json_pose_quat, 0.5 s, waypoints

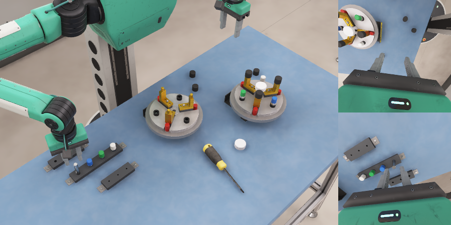R 394 -492 93, 0 -1 -100, -26 -96 1, 30. L 395 180 246, 0 -1 -100, -100 0 0, 56. Base. Camera 1135 -741 1116, -50 43 -75, 66 75 0
{"right": {"position": [0.394, -0.492, 0.093], "rotation": [0.003, 0.991, -0.133, 0.001], "gripper": 0.030}, "left": {"position": [0.395, 0.180, 0.246], "rotation": [0.002, 0.707, -0.707, 0.004], "gripper": 0.056}, "base": [0.000, 0.000, 0.000]}

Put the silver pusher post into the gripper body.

{"right": {"position": [0.398, -0.492, 0.064], "rotation": [-0.001, 0.991, -0.133, 0.002]}, "left": {"rotation": [0.003, 0.707, -0.707, 0.004]}}
